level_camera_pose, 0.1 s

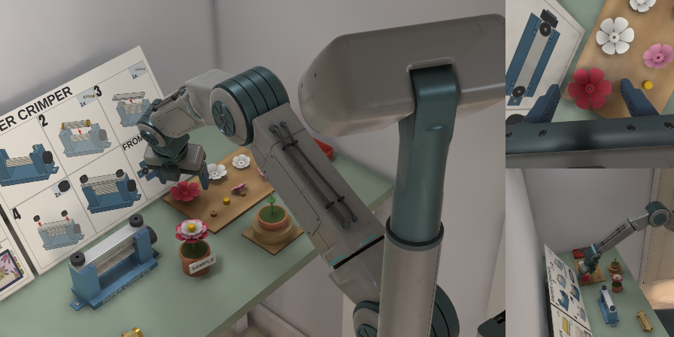R -188 1102 1345, 8 93 37, 97 1 -24, 80. Camera 1158, -3 62 78, 100 4 0
R453776586508593537597501476080

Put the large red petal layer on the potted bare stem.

R453780586508593537597501476075
